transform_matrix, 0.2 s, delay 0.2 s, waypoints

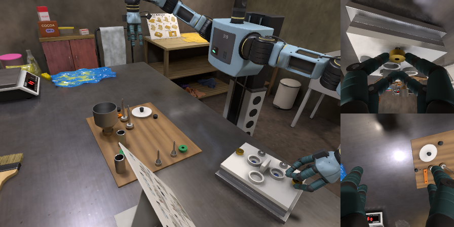R 526 -169 334, 0 0 -100, 0 100 0, 112, tips 19 -66 131, 19 66 131, -19 66 131, -19 -66 131. L 209 641 97, 36 -45 -82, 77 63 -1, 21, tips 19 18 130, 19 -19 131, -19 -3 130, -19 7 130. Base. Camera 727 911 578, -30 -79 -53, -94 34 4
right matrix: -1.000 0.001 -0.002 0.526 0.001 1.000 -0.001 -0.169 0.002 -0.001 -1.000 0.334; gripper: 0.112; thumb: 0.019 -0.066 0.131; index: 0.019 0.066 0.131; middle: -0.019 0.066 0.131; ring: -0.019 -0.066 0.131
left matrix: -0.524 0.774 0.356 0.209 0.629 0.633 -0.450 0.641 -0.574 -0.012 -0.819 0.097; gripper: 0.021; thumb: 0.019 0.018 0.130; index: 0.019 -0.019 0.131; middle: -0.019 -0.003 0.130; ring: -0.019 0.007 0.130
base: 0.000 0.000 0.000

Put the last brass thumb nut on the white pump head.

right matrix: -1.000 0.001 -0.001 0.526 0.001 1.000 0.000 -0.169 0.001 0.000 -1.000 0.334
left matrix: -0.522 0.774 0.360 0.209 0.635 0.634 -0.441 0.640 -0.569 -0.002 -0.822 0.089; gripper: 0.007; thumb: 0.019 0.004 0.124; index: 0.019 0.005 0.120; middle: -0.019 0.016 0.118; ring: -0.019 -0.013 0.119
